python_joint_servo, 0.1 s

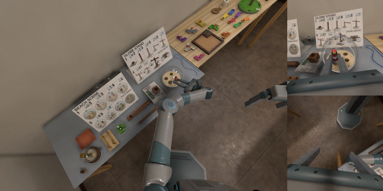R joints 120 48 -89 112 -63 104 -113, 498 -251 1227, 0 0 -100, 0 100 0, 128. L joints 75 -2 -106 60 25 -107 -59, 786 115 899, 54 76 -36, 81 -59 0, 22. Torso joints 726. Base. Camera 259 242 1898, 36 11 -93, 8 -99 -9
right.servo_j([2.086, 0.838, -1.550, 1.950, -1.094, 1.809, -1.968])
right.gripper.move(0.128)
left.servo_j([1.302, -0.037, -1.846, 1.040, 0.442, -1.870, -1.023])
left.gripper.move(0.022)
torso.move(0.726)
base.move(0.000, 0.000, 0.000)

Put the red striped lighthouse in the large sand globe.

left.servo_j([1.299, -0.003, -1.852, 1.000, 0.428, -1.797, -1.044])
left.gripper.move(0.013)
